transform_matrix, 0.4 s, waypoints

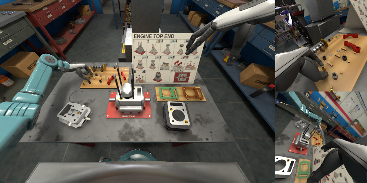R 433 -218 327, 0 0 -100, 50 87 0, 96, tips 15 -12 123, 21 106 124, 4 106 125. L 635 340 23, -12 -35 -93, -94 34 0, 12, tips 15 -28 124, 15 -65 125, 6 -44 75. Base. Head 0 55. Camera 181 0 495, 57 0 -82, 0 -100 0
right matrix: -0.867 0.499 0.001 0.433 0.499 0.867 -0.001 -0.218 -0.002 0.000 -1.000 0.327; gripper: 0.096; thumb: 0.015 -0.012 0.123; index: 0.021 0.106 0.124; middle: 0.004 0.106 0.125
left matrix: -0.317 -0.940 -0.124 0.635 -0.872 0.340 -0.353 0.340 0.374 -0.004 -0.927 0.023; gripper: 0.012; thumb: 0.015 -0.028 0.124; index: 0.015 -0.065 0.125; middle: 0.006 -0.044 0.075
base: 0.000 0.000 0.000
head: 0.001 0.959

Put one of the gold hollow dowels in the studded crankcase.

left matrix: -0.317 -0.940 -0.125 0.635 -0.872 0.341 -0.352 0.340 0.374 -0.003 -0.928 0.026; thumb: 0.014 -0.027 0.124; middle: 0.006 -0.043 0.075
head: -0.001 0.960
